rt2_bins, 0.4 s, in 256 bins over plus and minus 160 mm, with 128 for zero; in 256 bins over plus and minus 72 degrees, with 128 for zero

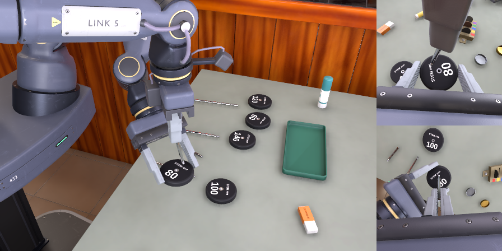R 479 79 200, 0 0 -100, 68 -73 0, 5. L 478 80 106, 67 -37 -64, -48 -88 0, 69. Camera 765 -372 628, -39 69 -61, 88 48 -2

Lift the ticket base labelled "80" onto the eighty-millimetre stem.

0 128 128 123 128 128 128 255 128 128 128 128 128 128 118
